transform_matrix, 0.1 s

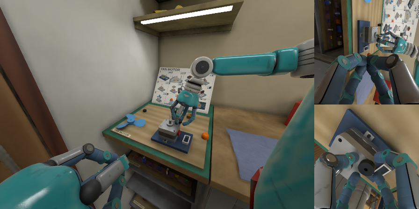R 346 -387 992, 13 27 -95, -96 -19 -19, 34, tips 0 -24 123, 24 0 123, 0 23 123, -24 0 123. L 265 -92 1077, 46 -76 -46, 74 4 67, 3, tips 0 8 122, 7 0 122, 0 -8 123, -7 0 122. Base. Head -44 24. Camera 142 -64 1229, 66 -63 -41, -69 -72 0
right matrix: 0.228 -0.964 0.133 0.346 -0.946 -0.187 0.266 -0.387 -0.232 -0.187 -0.955 0.992; gripper: 0.034; thumb: 0.000 -0.024 0.123; index: 0.024 0.000 0.123; middle: 0.000 0.023 0.123; ring: -0.024 0.000 0.123
left matrix: 0.486 0.740 0.464 0.265 0.654 0.044 -0.755 -0.092 -0.580 0.671 -0.462 1.077; gripper: 0.003; thumb: 0.000 0.008 0.122; index: 0.007 0.000 0.122; middle: 0.000 -0.008 0.123; ring: -0.007 0.000 0.122
base: 0.000 0.000 0.000
head: -0.764 0.422

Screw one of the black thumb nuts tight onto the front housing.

right matrix: 0.220 -0.966 0.135 0.346 -0.948 -0.179 0.265 -0.386 -0.232 -0.187 -0.955 0.991; gripper: 0.029; thumb: 0.000 -0.020 0.123; index: 0.019 0.000 0.123; middle: 0.000 0.019 0.123; ring: -0.019 0.000 0.123
left matrix: 0.487 0.740 0.464 0.265 0.654 0.044 -0.756 -0.092 -0.580 0.671 -0.462 1.077; gripper: 0.000; thumb: 0.000 0.006 0.121; index: 0.004 0.000 0.120; middle: 0.000 -0.003 0.120; ring: -0.004 0.000 0.120
head: -0.763 0.421
